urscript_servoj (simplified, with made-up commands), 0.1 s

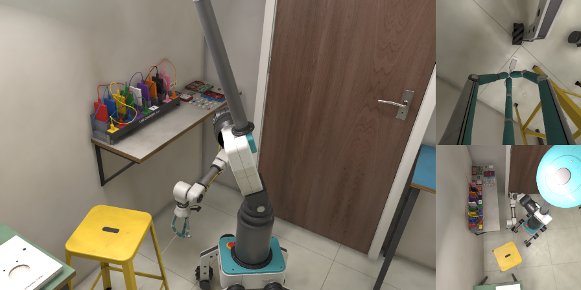R joints 2 43 -44 121 14 -77 -10, 324 -224 314, 2 -1 -100, 45 89 0, 4, tips 0 -6 200, 8 6 199, -7 6 200. Torso joints 120. Base. Camera 324 1204 1737, -10 -85 -52, -100 9 4
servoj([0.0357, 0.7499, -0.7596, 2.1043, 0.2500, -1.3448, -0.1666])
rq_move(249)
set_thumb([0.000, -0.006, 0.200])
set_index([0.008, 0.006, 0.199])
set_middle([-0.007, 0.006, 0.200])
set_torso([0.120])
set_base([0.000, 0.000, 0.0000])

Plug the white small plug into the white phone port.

servoj([0.0279, 0.7486, -0.7702, 2.0935, 0.2791, -1.3593, -0.1689])
rq_move(255)
set_thumb([0.000, 0.000, 0.198])
set_index([0.003, 0.002, 0.197])
set_middle([0.000, 0.000, 0.197])
set_torso([0.146])
